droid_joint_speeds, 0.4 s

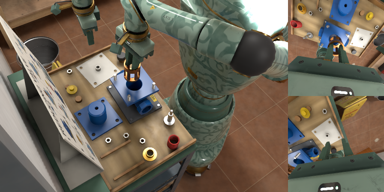R joints 129 47 -107 107 -105 107 -147, 480 -227 144, -1 0 -100, -19 -98 0, 37. L joints 143 9 -109 95 154 -92 111, 443 -6 205, 7 1 -100, 14 -99 1, 17. Torso joints 255. Base. Camera 742 456 898, -33 -42 -84, -83 55 4

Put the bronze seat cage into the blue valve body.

[0.00, 0.00, 0.00, 0.00, 0.00, 0.00, 0.00, 0.66, -0.12, 0.05, -0.03, 0.19, -0.21, 0.18, -0.02, 0.78, 0.000, 0.000, 0.000, 0.000]
